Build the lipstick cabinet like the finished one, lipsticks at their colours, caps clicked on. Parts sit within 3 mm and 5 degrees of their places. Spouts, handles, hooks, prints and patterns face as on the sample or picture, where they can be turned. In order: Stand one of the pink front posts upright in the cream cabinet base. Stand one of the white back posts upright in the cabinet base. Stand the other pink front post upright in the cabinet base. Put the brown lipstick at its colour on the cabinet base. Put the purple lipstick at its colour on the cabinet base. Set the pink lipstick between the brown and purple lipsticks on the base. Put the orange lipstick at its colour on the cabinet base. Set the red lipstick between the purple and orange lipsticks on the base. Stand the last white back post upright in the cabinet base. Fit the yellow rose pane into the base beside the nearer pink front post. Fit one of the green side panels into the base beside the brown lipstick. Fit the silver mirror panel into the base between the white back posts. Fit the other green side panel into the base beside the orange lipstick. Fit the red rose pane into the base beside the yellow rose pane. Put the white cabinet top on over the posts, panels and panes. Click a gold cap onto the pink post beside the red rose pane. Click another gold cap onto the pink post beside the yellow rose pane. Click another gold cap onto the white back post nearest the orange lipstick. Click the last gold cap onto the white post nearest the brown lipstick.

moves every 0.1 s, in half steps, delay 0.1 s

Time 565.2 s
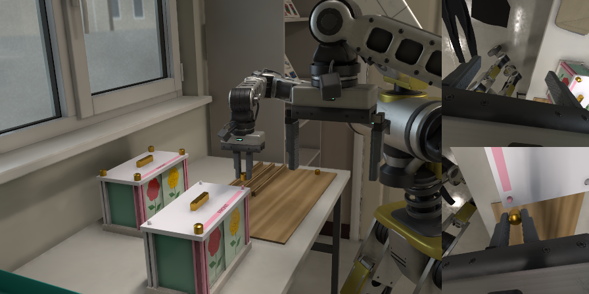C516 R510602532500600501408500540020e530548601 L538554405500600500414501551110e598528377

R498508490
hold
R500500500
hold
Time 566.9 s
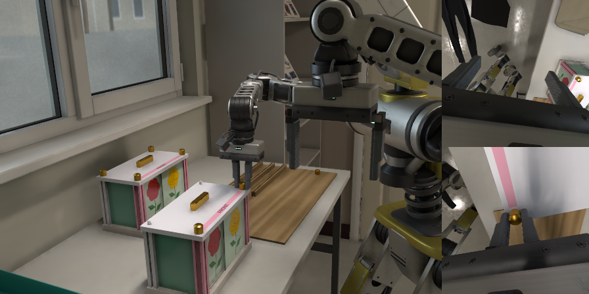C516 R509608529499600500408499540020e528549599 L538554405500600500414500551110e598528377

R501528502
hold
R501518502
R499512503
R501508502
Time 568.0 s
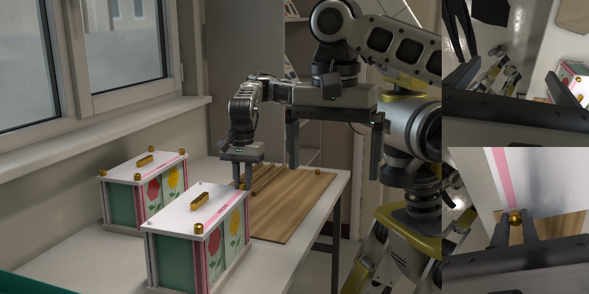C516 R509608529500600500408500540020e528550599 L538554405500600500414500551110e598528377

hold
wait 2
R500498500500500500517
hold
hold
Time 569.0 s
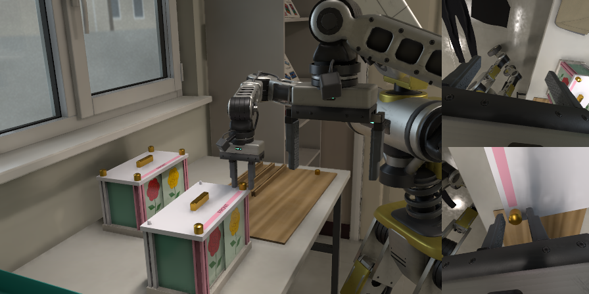C516 R509606529499600500408499540037e528549599 L538554405500600500414500551110e598528377

R501458502
R499462515
R502474540
R505488566497498499500
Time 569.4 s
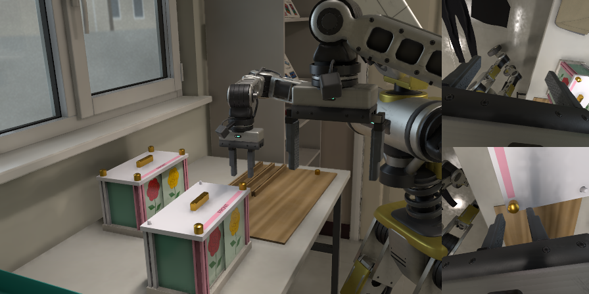C516 R509599531499600500408499540037e529547600 L538554405500600500414500551110e598528377

R505494590496496501500
R506498604496498501500
R508500610496498501500
R508502610496496501500
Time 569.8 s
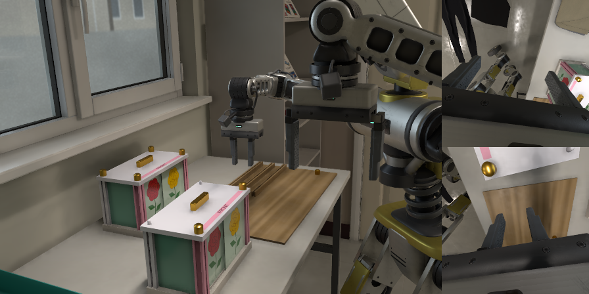C516 R511597555499600497408500538037e549552617 L538554405500600500414500551110e598528377

R508502608496496501500
R506502609496498501500
R508502610498498501500
R512504608498498501500e580524515
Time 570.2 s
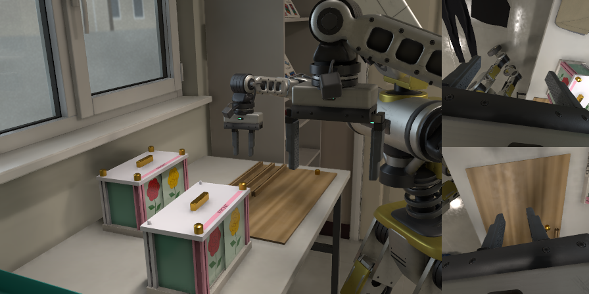C516 R513598579498600493407500536037e570558625 L538554405500600500414500551110e598528377

R518508606496496501500e576526509
R523512604496496499500e577526506
R530514604496496501500e570522500
R535518602496498501500e567520497
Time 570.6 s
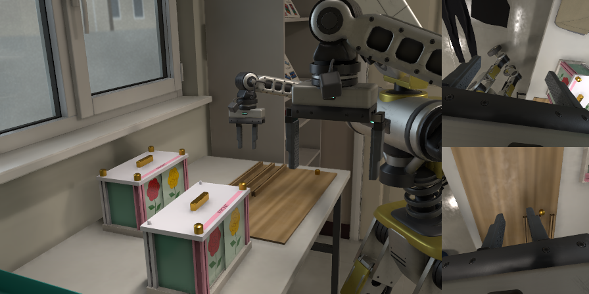C516 R518600602497599490406501534037e587563626 L538554405500600500414500551110e598528377

R542522597496498501500
R549526593496496501500e563502492
R554528589496496501500e564498489
R559530585
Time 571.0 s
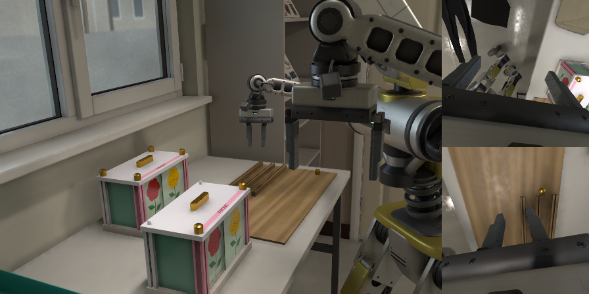C516 R529606622496599486405501532037e602565624 L538554405500600500414500551110e598528377

R564534581498498501500
R570538575496496501500e553510483
R573540571496496501500e548516480
R575540566496496501500e544516480
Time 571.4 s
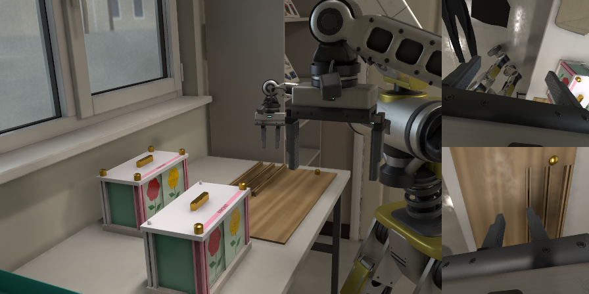C516 R544614639495598483405501530037e613567620 L538554405500600500414500551110e598528377

R578542563496498501500
R580544560496498501500
R581544558e525510487
R582544555498496501500e522512485
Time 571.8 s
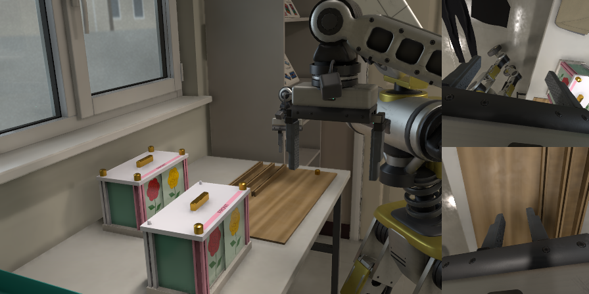C516 R562623652495598480404501529037e620569617 L538554405500600500414500551110e598528377

R582544555496496501500e512512491
R581546558496498501500e501510497
R579546558498498501500e494508500
R576546555498498501500e481512507
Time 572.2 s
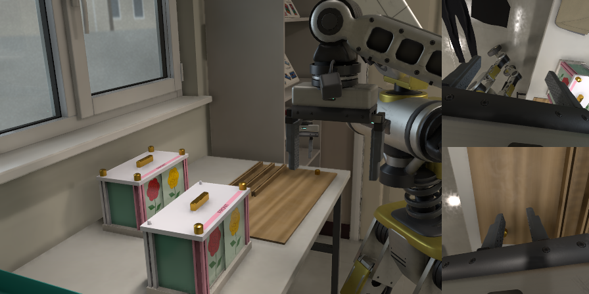C516 R580633665494597477404500527037e620571616 L538554405500600500414500551110e598528377

R569548549498498501500
R552544536498498501500
R529532521500498500500
R510520509
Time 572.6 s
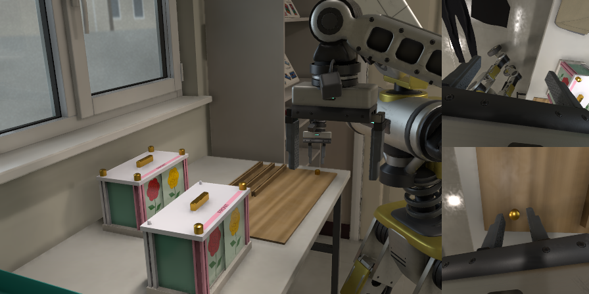C516 R591642672493597475403500525037e614574618 L538554405500600500414500551110e598528377

R503510503
hold
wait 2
R500506500
R499514498
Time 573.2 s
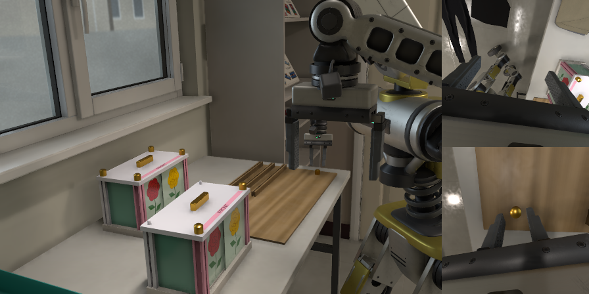C516 R592644673493597475403500525037e614575618 L538554405500600500414500551110e598528377

R497524499
R499532498
R500528500
R498518501
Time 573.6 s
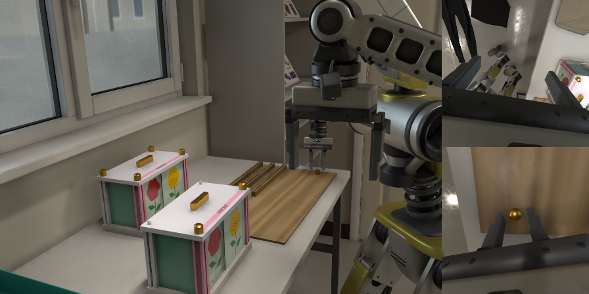C516 R592649672493597475403500525037e612578618 L538554405500600500414500551110e598528377

R500508500
hold
hold
R500500500500500500463
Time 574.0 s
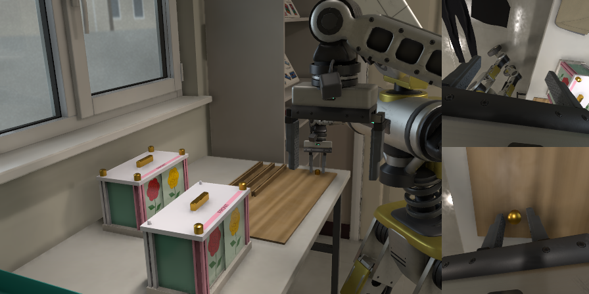C516 R592651672493597475403500525037e611578618 L538554405500600500414500551110e598528377

hold
hold
hold
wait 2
R500488500
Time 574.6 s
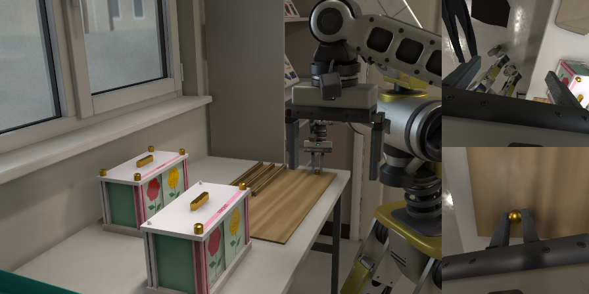C516 R592651672493597475403500525020e611578618 L538554405500600500414500551110e598528377

R499476498
R490468489
R477466477
R456466461e535494485
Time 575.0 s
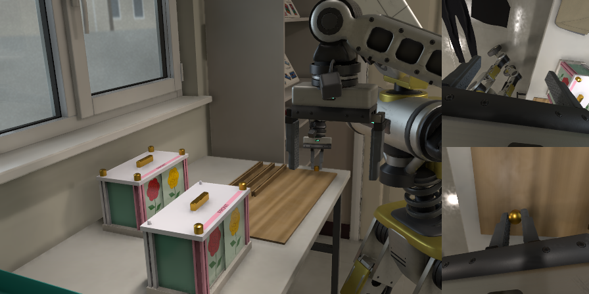C516 R589645670494597476403500525020e616575617 L538554405500600500414500551110e598528377

R439464444498502501500e534498483
R429464434e529496485
R425466429498502501500e518496491
R423466428e511496494
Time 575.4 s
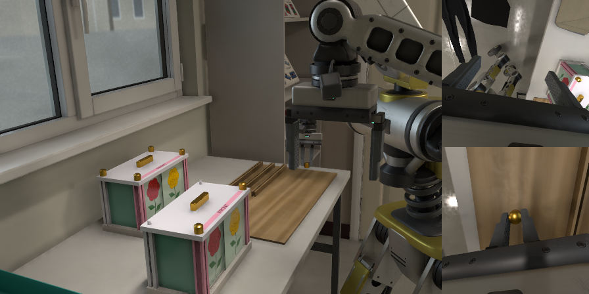C516 R574637657493597476404500526020e622574614 L538554405500600500414501551110e598528377

R423466428498502501500e502498499
R423468428e493498505
R423468428500502500500e486496509
R423466428500502500500e479498512
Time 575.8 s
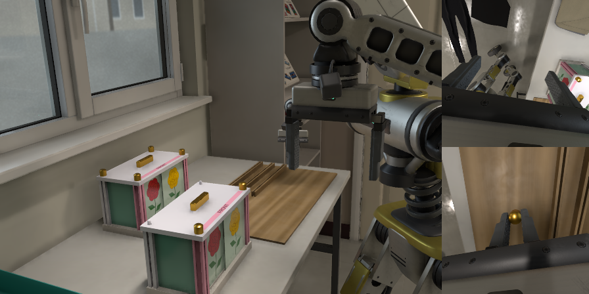C516 R560631643493597475404500527020e622574614 L538554405500600500414501551110e598528377

R423466430498502501500e471500515
R423468430499502503500e464500518
R424468428e458496520
R424468426500504500500e451492522
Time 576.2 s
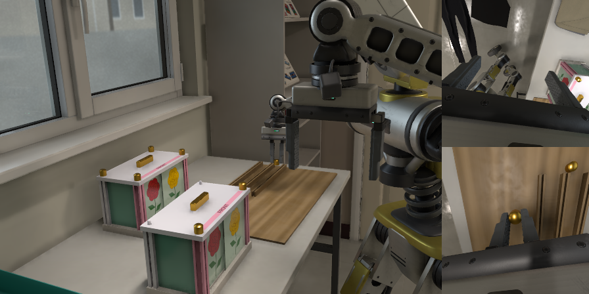C516 R541622626492597476404500529020e614573619 L538554405500600500414500551110e598528377

R426468425e444492523
R428470424498502501500e439492520
R431470423498502501500e432488518
R432472420e430482517
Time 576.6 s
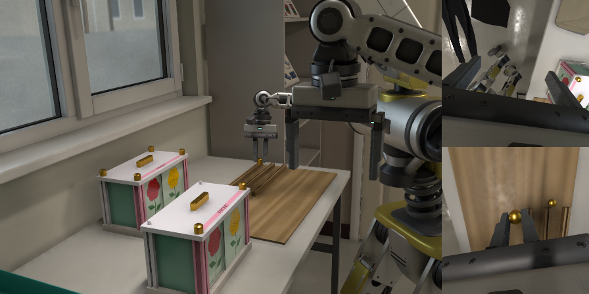C516 R524616609492597476405500531020e600571624 L538554405500600500414500551110e598528377

R432472418500502500500e425478515
R434472418e416474509
R437474416498502501500
R439474414
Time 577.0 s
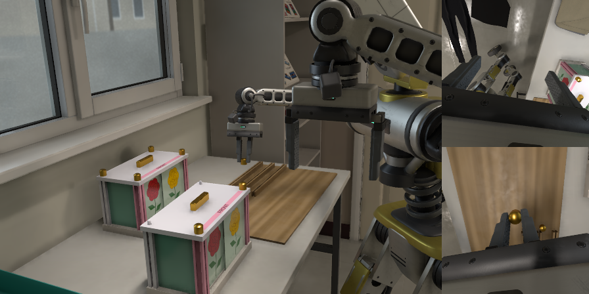C516 R510610591492597476405500532020e582565626 L538554405500600500414500551110e598528377

R438474412500504500500
R440476411
R442478411
R445478409499502503500
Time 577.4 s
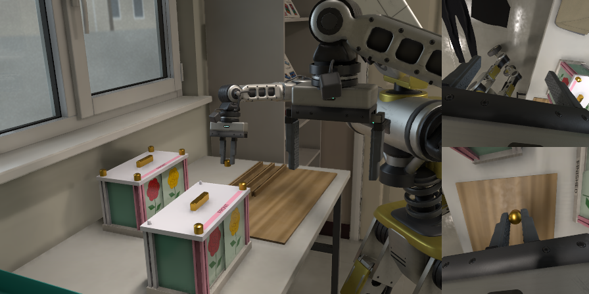C516 R496604572492597476406501534020e562556623 L538554405500600500414500551110e598528377

R447478409
R449478406498502501500
R449480406e419462447
R450482405500502500500e422462439
